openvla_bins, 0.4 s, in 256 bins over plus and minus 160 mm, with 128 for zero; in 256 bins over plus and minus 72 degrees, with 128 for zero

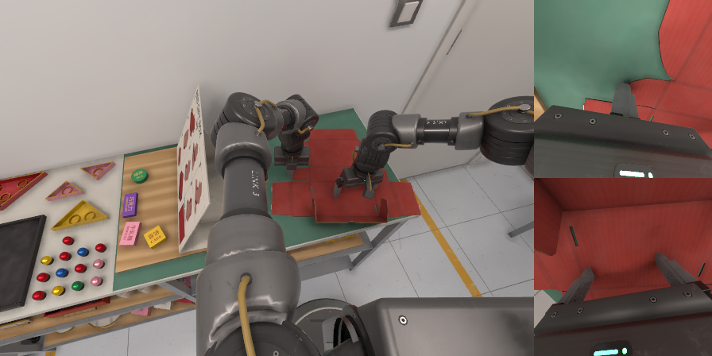R 291 45 854, 4 54 84, -99 14 -5, 109. L 82 -20 906, 3 53 84, 100 0 -4, 0. Base. Camera 766, -3 -54 -84

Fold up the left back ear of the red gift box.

128 128 128 128 128 128 255 131 120 115 128 139 120 1 128 128 128
